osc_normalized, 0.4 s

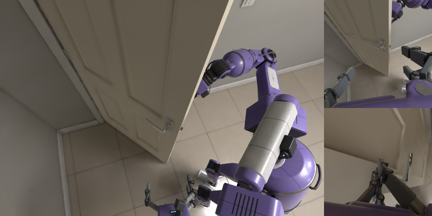R 488 -120 1146, 48 67 -56, -5 -62 -78, 0. L 364 233 1236, 41 -71 -58, -86 -52 2, 128. Camera 388 316 1988, 16 -40 -90, -89 -45 5

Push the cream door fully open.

[0.098, 0.545, 0.001, -0.049, -0.060, 0.096, 1.00, 0.000, 0.000, 0.000, 0.000, 0.000, 0.000, -1.00]
